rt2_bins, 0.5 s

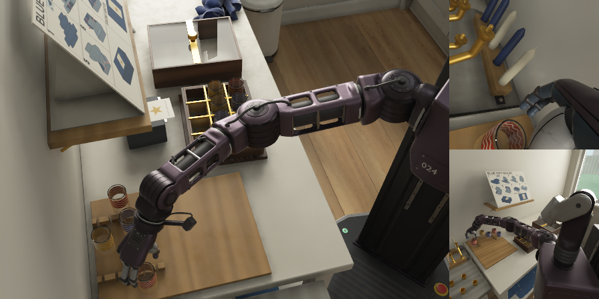R 649 -416 103, 0 0 -100, 100 4 0, 62, tips 13 2 104, 20 77 105, 6 77 106, -8 34 56, -18 33 50. Base. Camera 900 -5 1102, -49 -37 -79, -61 79 0

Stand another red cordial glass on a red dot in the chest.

0 129 127 104 128 128 128 126 128 138 128 128 119 128 128 118 128 128 128 127 128 128 128 128 128 128
